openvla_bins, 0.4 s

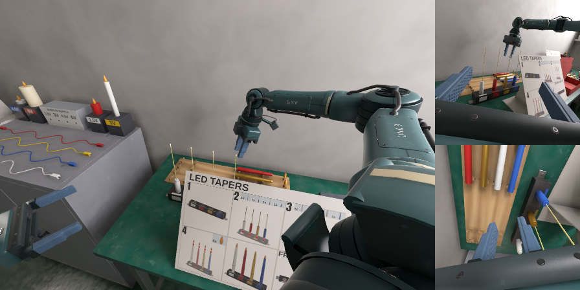R 82 22 674, -22 81 54, 18 58 -79, 34. L -336 144 413, 80 -39 45, 60 49 -63, 110. Base. Head -39 34. Camera 613, 0 -83 -56

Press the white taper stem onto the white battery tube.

138 154 161 125 162 188 78 128 128 128 128 128 128 255 128 128 128 128 128
